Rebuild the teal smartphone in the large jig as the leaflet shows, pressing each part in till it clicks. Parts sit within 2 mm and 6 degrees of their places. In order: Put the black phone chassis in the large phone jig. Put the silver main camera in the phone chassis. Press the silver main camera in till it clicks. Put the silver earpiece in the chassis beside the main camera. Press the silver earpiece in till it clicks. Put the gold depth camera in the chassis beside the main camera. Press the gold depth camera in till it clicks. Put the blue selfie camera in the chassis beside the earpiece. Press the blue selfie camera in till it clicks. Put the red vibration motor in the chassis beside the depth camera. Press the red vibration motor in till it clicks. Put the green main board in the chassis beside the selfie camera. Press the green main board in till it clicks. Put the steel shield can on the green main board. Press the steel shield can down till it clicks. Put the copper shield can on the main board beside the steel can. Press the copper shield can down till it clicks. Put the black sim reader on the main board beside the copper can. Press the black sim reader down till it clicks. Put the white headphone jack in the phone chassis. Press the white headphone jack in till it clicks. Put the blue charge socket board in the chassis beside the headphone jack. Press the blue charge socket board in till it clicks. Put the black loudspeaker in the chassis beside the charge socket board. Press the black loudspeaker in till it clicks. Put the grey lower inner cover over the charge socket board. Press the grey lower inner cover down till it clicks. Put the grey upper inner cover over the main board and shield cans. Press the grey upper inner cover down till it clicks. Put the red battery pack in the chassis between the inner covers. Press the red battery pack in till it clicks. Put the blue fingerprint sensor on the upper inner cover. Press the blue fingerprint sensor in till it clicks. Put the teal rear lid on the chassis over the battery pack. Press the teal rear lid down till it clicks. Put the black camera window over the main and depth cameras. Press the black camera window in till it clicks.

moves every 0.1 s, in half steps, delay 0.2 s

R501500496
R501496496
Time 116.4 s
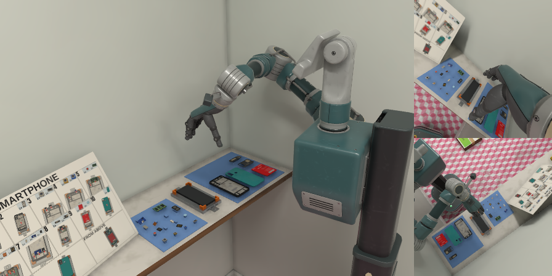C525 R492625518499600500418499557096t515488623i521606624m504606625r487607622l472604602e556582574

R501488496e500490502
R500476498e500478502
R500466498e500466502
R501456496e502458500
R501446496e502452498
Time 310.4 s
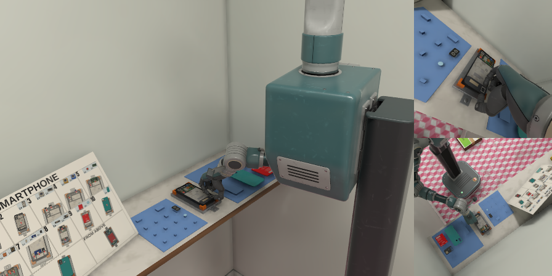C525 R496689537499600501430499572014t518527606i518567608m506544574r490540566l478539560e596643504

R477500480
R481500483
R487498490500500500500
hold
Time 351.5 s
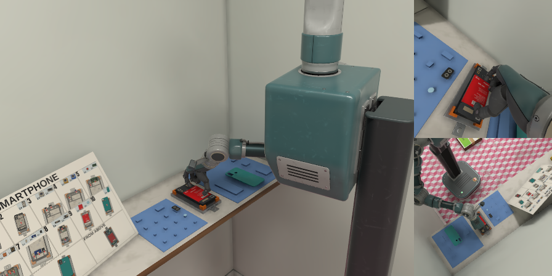C525 R482685544499600501430499571041t515508617i515586618m506543574r490540566l479539559e583638516

R500508498t500505492
R500512498t500504493i500495493
R500514498t500502498i500499499
R501512496t500504500i500495499m500500499r500500499
R501512496t501502498i501499497m500500501r500500501
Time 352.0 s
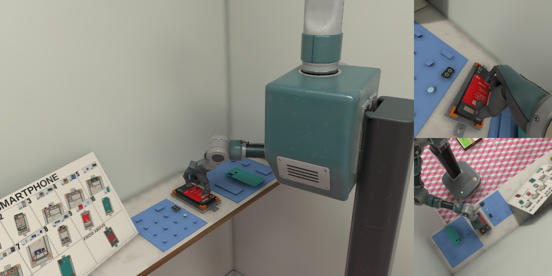C525 R482687544499600501430499572033t515514609i515579610m506543574r490540566l479539559e583639516

R500508498500500500500t501505499i501496499m500500499r501500500
R500508498t501510497i501492498m500500497r500500498l500500498
R500506498t500499499i500501499m500500501r500500501l500500501
R501508496m500500502r500500501l500500501
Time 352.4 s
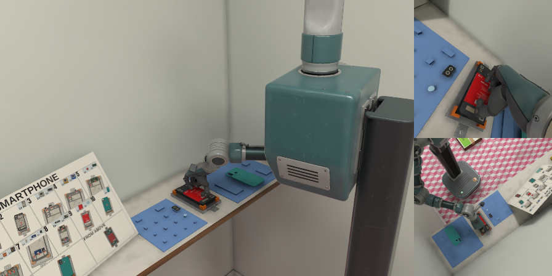C525 R482689544499600500430499572027t516518608i516576609m506543573r490540566l479539559e583639515

R500512498
R503520496i499504500
R503526496
R505530497t500497500i499503501
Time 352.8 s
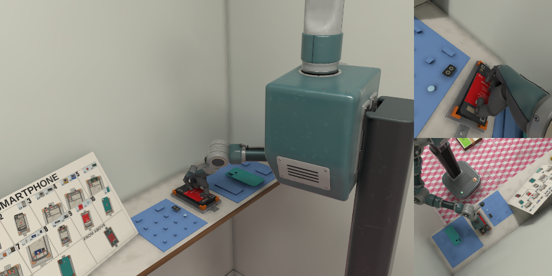C525 R482690544498600501430498572027t516518606i516576607m506543574r490540566l479539560e583639515

R505530497t501497501
R505526497t501496501i499502501
R504508499i499502502
R504490499
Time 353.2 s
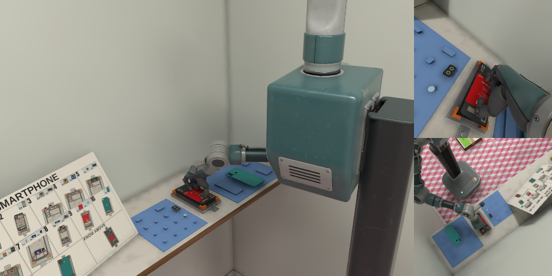C525 R482691544498600501430498572027t515518606i516578606m506544574r490540566l479539560e582639514

R504486499t502495501
R503488496t501498500i500501501
Rt500501500i500499500
Ri500498499
